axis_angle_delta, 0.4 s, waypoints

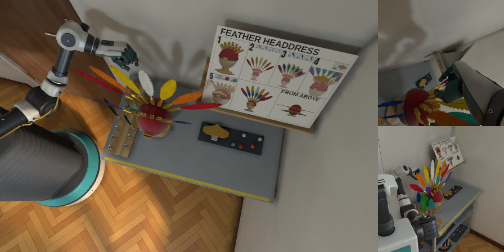R 656 -355 355, 1 -54 -84, 81 -49 33, 12, tips 15 28 124, 15 66 125, 7 43 74, -10 41 66, -22 39 60. Base. Camera 431 -827 1171, 22 18 -96, 65 -76 1

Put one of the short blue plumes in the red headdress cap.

position: -0.9 2.4 -13.6; rotation: -0.11 0.98 0.17 14.2; thumb: 0.0 0.0 0.0; index: 0.0 0.0 0.0; middle: 0.0 0.0 0.0; ring: 0.0 0.0 0.0; little: 0.0 0.0 0.0
base: 0.0 0.0 0.0
